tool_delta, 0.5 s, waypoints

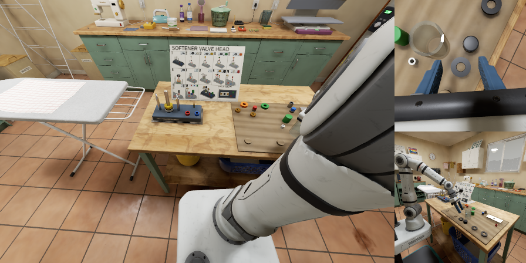R 469 424 343, 45 86 22, 44 0 -90, 54. Base. Camera 527, 0 77 63, 100 0 0

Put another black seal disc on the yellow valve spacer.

R478498541501500498500 B500500500
